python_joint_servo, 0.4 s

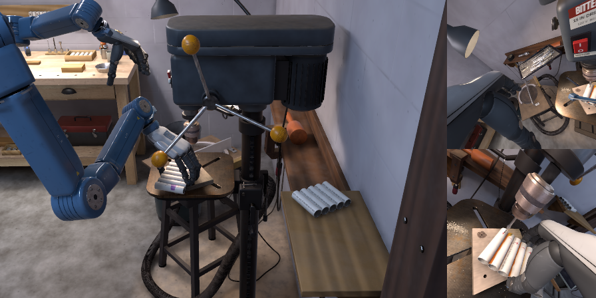R joints 10 14 -30 103 -20 -104 84, 631 -229 45, 0 0 -100, 49 -87 0, 96, tips 22 9 177, 29 126 178, 5 128 178, -18 128 172, -39 124 155. L joints 61 35 -68 123 35 -98 73, 660 65 341, 0 0 -100, -100 0 0, 136, tips 21 16 175, 30 -149 177, 6 -149 178, -18 -150 173, -40 -147 146. Torso joints 765. Camera -268 -1356 934, 62 62 -48, 70 -71 -1
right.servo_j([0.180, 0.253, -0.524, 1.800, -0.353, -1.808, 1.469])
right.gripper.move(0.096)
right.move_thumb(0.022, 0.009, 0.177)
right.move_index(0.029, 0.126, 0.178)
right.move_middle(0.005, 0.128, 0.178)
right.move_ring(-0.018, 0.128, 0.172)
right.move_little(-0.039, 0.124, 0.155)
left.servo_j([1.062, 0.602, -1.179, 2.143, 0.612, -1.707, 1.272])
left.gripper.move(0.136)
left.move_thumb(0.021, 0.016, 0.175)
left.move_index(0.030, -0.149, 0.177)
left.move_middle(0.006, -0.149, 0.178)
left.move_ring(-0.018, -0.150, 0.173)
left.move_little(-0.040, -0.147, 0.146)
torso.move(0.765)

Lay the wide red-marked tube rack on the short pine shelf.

right.servo_j([0.117, 0.244, -0.587, 1.895, -0.401, -1.871, 1.508])
right.gripper.move(0.081)
right.move_thumb(0.022, 0.037, 0.175)
right.move_index(0.029, 0.110, 0.178)
right.move_middle(0.006, 0.116, 0.177)
right.move_ring(-0.018, 0.123, 0.173)
left.servo_j([1.061, 0.603, -1.179, 2.145, 0.611, -1.707, 1.273])
